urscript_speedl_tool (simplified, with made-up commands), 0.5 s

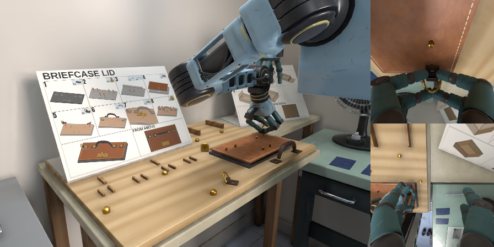R 318 96 994, -1 100 -1, 74 1 67, 112, tips 19 -66 131, 19 66 131, -19 66 131, -19 -66 131. L 292 264 882, 30 92 25, -66 1 75, 11, tips 19 14 109, 19 -14 109, -19 -5 108, -19 5 109. Base. Camera 314, 0 26 97, 100 1 0

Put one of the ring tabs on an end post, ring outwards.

right: speedl(in_tool([0.000, 0.000, 0.000, 0.00, 0.00, 0.00]), a=5)
right: rq_move(0)
right: set_thumb([0.000, 0.000, 0.000])
right: set_index([0.000, 0.000, 0.000])
right: set_middle([0.000, 0.000, 0.000])
right: set_ring([0.000, 0.000, 0.000])
left: speedl(in_tool([-0.004, -0.003, 0.005, 0.07, 0.00, 0.15]), a=5)
left: rq_move(255)
left: set_thumb([0.000, 0.000, 0.000])
left: set_index([0.000, 0.000, 0.000])
left: set_middle([0.000, 0.000, 0.000])
left: set_ring([0.000, 0.000, 0.000])
set_base([0.000, 0.000, 0.000])
